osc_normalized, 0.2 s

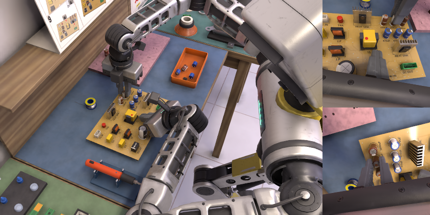R 480 -177 801, 0 0 -100, -96 28 0, 14. L 401 -91 789, 67 -41 -62, -52 -86 0, 0. Base. Camera 292 487 1535, 7 -64 -76, -99 -14 3

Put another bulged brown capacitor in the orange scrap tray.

[-0.005, -0.002, 0.101, 0.000, 0.000, 0.000, 0.99, 0.000, 0.000, 0.000, 0.000, 0.000, 0.000, 1.00, 0.000, 0.000, 0.000]
